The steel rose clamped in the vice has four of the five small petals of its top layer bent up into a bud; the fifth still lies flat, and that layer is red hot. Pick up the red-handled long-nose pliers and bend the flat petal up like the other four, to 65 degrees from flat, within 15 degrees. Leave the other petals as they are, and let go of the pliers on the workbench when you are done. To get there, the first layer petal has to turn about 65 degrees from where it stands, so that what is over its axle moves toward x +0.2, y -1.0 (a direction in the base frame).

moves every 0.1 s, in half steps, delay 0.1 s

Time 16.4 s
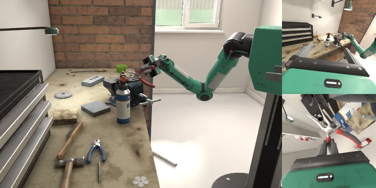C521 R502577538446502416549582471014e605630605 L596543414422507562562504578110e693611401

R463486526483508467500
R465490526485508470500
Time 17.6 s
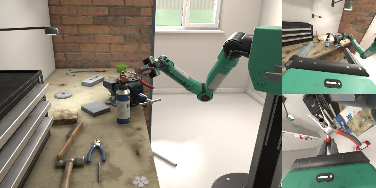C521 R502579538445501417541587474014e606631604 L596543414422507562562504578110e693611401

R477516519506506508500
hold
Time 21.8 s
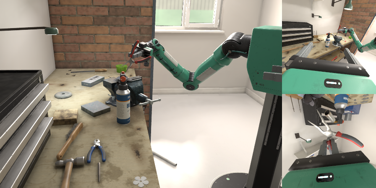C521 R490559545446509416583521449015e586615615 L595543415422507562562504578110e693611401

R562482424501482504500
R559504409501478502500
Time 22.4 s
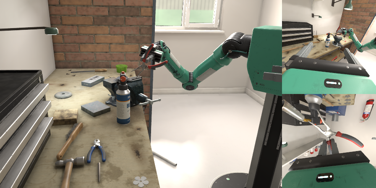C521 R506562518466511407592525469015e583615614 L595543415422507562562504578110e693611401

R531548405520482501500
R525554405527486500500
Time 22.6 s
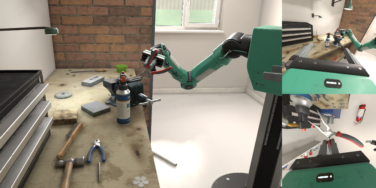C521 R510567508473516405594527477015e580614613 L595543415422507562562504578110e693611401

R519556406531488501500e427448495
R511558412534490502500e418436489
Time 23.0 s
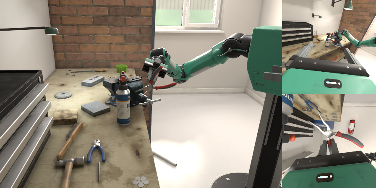C521 R513579489480537409595531492015e566603612 L595543415422507562562503578110e693611401

R493550437539500499500e413424460
R485548443537502499500e423446442
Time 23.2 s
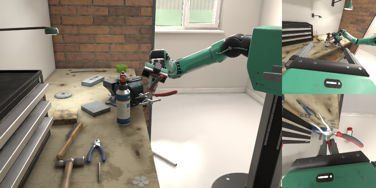C521 R513585481481549415595532497015e557595610 L595543415422507562562503578110e693611401

R482548448537504499500e435476420
R481544452538506497500e447502405
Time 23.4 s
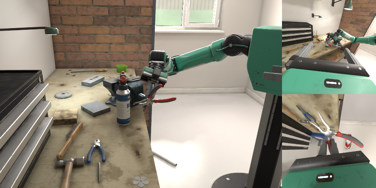C521 R511591475481561423595532501015e549589604 L595543415422507562562503578110e693611401

R480540456538508497500
R479538458536508494500
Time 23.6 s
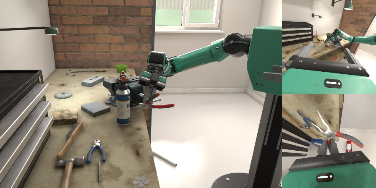C521 R509596471479571433595530503015e543588595 L595543415422507562562503578110e693611401

R477536459535508492500
R476534463535510492500
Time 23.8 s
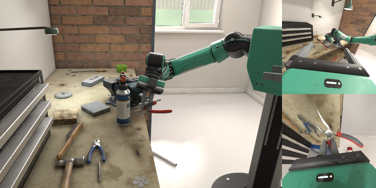C521 R506600466479580443596528504015e539590584 L595543415422507562562504578110e693611401

R473532467535512492500
R473530469535512492500
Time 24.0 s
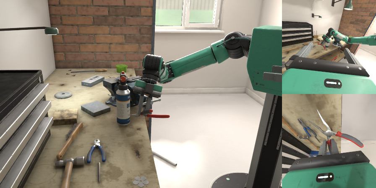C521 R503604462479587455597525504015e537591573 L595543415422507562562503578110e693611401

R473528469533512490500
R470528470531514489500
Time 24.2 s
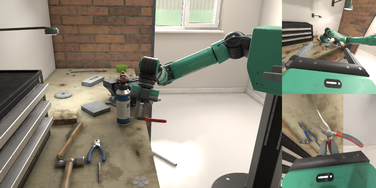C521 R499608459481592467598521502015e535590563 L595543415422507562562503578110e693611401

R470526472531516489500
R469524474530516487500
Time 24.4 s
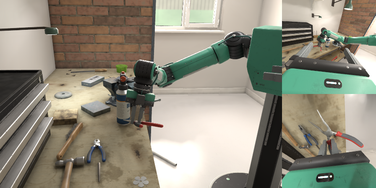C521 R495611456483596479599517499015e534589553 L595543415422507562562503578110e693611401

R469522474530518487500
R469526476530518487500
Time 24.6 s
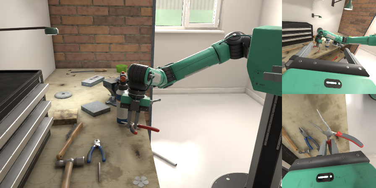C521 R492614453487599491599512495015e533587543 L595543415422507562562503578110e693611401

R471534476528518486500
R478552482521514489500
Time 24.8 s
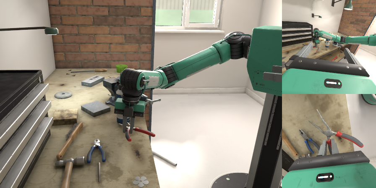C521 R488617450492600503599508489015e534584532 L595543415422507562562503578110e693611401

R486566488514510491500 L504498501
R495564497
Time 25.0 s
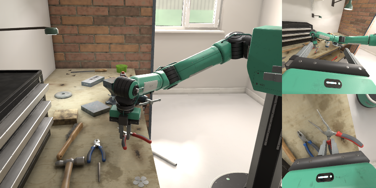C521 R486624448496599511599505485015e535581523 L595543415422507562562503578110e693611401

R500548500
R501530502
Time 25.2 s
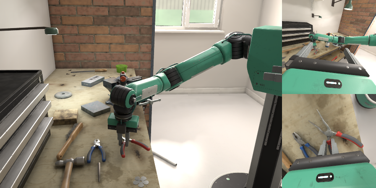C521 R485630448498599513599504484015e537581519 L595543415422507562562503578110e693611401

R501516502
R504510501
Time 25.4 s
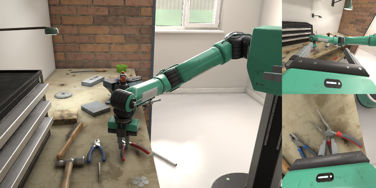C521 R485633448497599512599505484015e538583519 L595543415422507562562504578110e693611401

R504504501
R504500501
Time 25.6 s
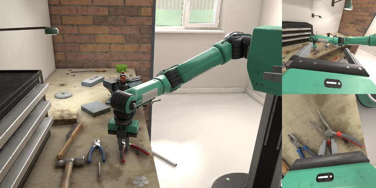C521 R485634448498599512599505484015e538583519 L595543415422507562562504578110e693611401

hold
hold
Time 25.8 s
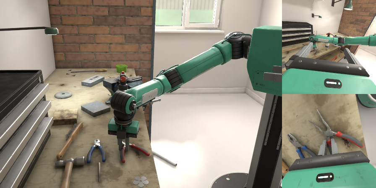C521 R485635448497599512599505484015e538583519 L595543415422507562562503578110e693611401

hold
hold
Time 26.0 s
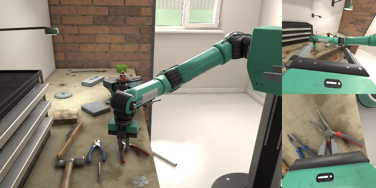C521 R485635448497599512599505484015e538584519 L595543415422507562562503578110e693611401

R501496502
hold
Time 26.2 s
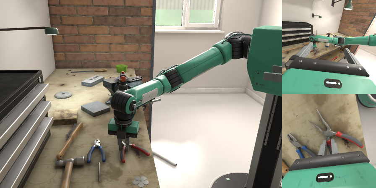C521 R485635448497599512599505484015e538584519 L595543415422507562562503578110e693611401

hold
hold
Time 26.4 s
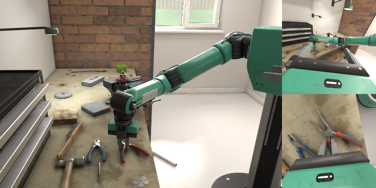C521 R485635448498599512599504484015e538584519 L595543415422507562562504578110e693611401

R503496503500500500511
hold
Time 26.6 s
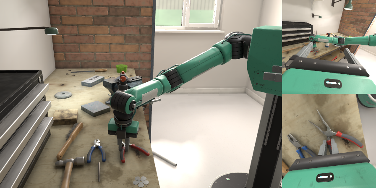C521 R485635448497599512599505484016e538584519 L595543415422507562562504578110e693611401

hold
hold
